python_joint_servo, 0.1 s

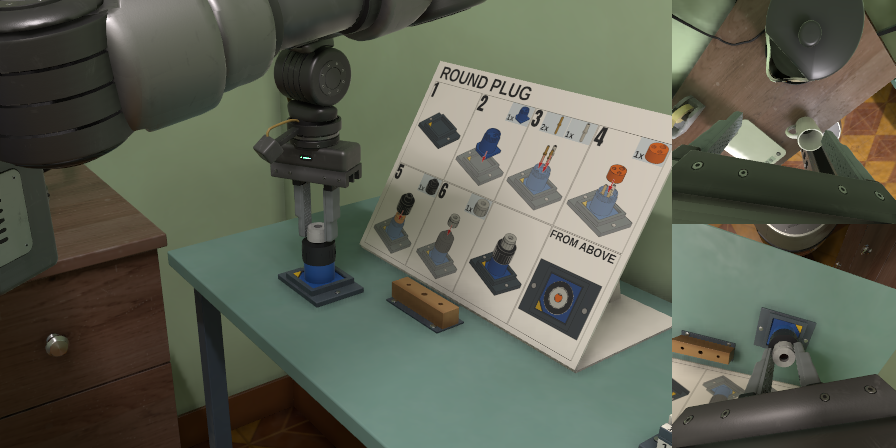R joints 99 27 -110 95 -73 6 161, 544 -218 86, 0 0 -100, 5 100 0, 28. L joints -25 138 23 118 -58 31 147, 435 412 277, 0 0 -100, 0 -100 0, 110. Torso joints 687. Base. Camera -327 -656 502, 83 39 -39, 42 -91 -2
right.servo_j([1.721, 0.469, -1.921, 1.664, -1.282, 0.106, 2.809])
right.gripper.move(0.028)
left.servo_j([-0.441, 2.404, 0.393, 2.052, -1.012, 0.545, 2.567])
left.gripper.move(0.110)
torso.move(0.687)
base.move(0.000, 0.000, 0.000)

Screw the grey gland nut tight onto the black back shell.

right.servo_j([1.726, 0.468, -1.932, 1.666, -1.271, 0.108, 2.690])
right.gripper.move(0.040)
